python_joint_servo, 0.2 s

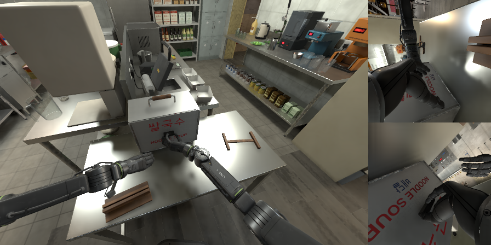R joints 24 8 -44 74 -70 19 -5, 585 95 126, 94 35 2, -35 93 -11, 36, tips 11 18 104, 17 53 104, 3 80 106, -11 56 102, -23 58 92. L joints 16 72 -54 128 11 -26 -10, 436 214 117, 69 14 -71, -21 98 -1, 77, tips 12 5 105, 17 -84 105, 4 -84 105, -10 -85 102, -24 -85 88. Torso joints 758. Base. Camera 139 8 671, 71 3 -70, 5 -100 0
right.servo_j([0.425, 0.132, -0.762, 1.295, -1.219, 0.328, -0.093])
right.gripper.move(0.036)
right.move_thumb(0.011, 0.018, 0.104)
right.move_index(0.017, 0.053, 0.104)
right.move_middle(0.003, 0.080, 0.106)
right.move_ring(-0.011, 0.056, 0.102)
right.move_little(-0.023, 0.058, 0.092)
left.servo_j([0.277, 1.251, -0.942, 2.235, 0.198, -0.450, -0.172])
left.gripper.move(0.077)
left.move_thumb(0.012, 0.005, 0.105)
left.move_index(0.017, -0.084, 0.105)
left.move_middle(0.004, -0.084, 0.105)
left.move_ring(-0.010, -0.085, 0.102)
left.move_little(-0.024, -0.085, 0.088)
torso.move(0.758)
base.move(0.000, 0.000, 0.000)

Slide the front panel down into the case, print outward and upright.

right.servo_j([0.393, 0.171, -0.783, 1.363, -1.230, 0.308, -0.070])
right.gripper.move(0.000)
right.move_thumb(0.012, 0.050, 0.092)
right.move_index(0.016, 0.052, 0.104)
right.move_middle(0.004, 0.045, 0.097)
left.servo_j([0.279, 1.250, -0.943, 2.234, 0.200, -0.450, -0.174])
left.move_thumb(0.012, 0.006, 0.105)
left.move_middle(0.003, -0.084, 0.105)
left.move_ring(-0.011, -0.084, 0.102)
left.move_little(-0.024, -0.084, 0.088)
